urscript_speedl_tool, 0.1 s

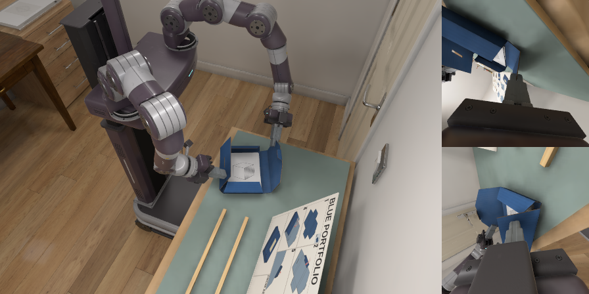R -17 919 606, 76 62 19, -60 79 -15, 0. L 179 936 750, -19 54 -82, 95 31 -1, 1. Base. Camera 1012, -2 79 62, 100 2 0

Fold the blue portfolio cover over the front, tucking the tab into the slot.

speedl(in_tool([0.029, -0.005, 0.035, 0.00, -0.07, -0.05]), a=5) # right
rq_move(255) # right
speedl(in_tool([0.000, 0.000, 0.000, 0.00, 0.00, 0.00]), a=5) # left
rq_move(255) # left
set_base([0.000, 0.000, 0.00])
